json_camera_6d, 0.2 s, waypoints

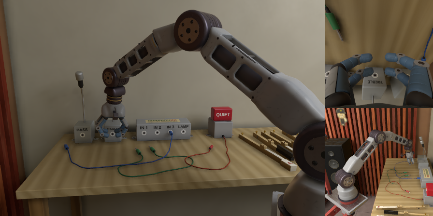R -210 113 1033, -14 92 37, -95 -2 -32, 25, tips 18 -20 131, 18 21 131, -18 20 131, -18 -20 131. Base. Camera 396, 0 -98 -22
{"arm": {"position": [-0.210, 0.113, 1.033], "rotation": [0.292, 0.392, -0.872, -0.946, -0.016, -0.324], "gripper": 0.025, "thumb": [0.018, -0.020, 0.131], "index": [0.018, 0.021, 0.131], "middle": [-0.018, 0.020, 0.131], "ring": [-0.018, -0.020, 0.131]}, "base": [0.000, 0.000, 0.000]}

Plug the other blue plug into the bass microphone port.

{"arm": {"position": [-0.265, 0.115, 1.026], "rotation": [0.343, 0.433, -0.834, -0.923, -0.012, -0.386], "gripper": 0.025, "thumb": [0.018, -0.020, 0.131], "index": [0.018, 0.021, 0.131], "middle": [-0.018, 0.021, 0.131], "ring": [-0.018, -0.020, 0.131]}, "base": [0.000, 0.000, 0.000]}
